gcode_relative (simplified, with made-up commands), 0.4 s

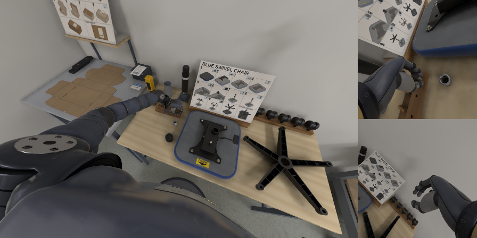R 509 -385 533, 32 11 -94, 88 32 34, 17, tips 15 31 124, 23 62 125, 6 63 125, -10 40 66, -21 39 60. L 583 217 33, 0 0 -100, -63 78 0, 10, tips 15 -33 125, 24 -57 126, 7 -58 125, -10 -40 66, -22 -39 59. Base. Head 21 57. Camera 115 25 728, 51 20 -84, 36 -93 0

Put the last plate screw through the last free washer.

T1 G91 G1 X0.0 Y0.0 Z0.0 A0.0 B0.0 C0.0 S16.8
T2 G91 G1 X0.0 Y0.0 Z0.0 A0.0 B0.0 C0.0 S1.3
T2 M100 (thumb) 0.0 -1.0 -0.6
T2 M100 (index) -0.2 3.2 -1.1
T2 M100 (middle) 0.0 1.1 0.0
T2 M100 (ring) 0.0 0.0 -2.1
T2 M100 (little) 0.6 0.1 -0.9
